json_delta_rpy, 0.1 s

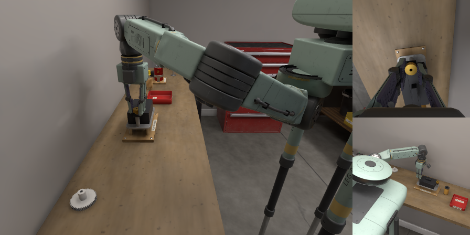R 703 -87 122, 0 0 -100, 99 -14 0, 24. Base. Camera 570 534 406, 0 -89 -46, -100 0 1

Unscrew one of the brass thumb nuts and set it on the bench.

{"arm": {"position": {"x": 0.1, "y": 0.1, "z": 1.0}, "rotation": {"roll": 0.0, "pitch": 0.0, "yaw": 6.4}, "grip": 0.15}}
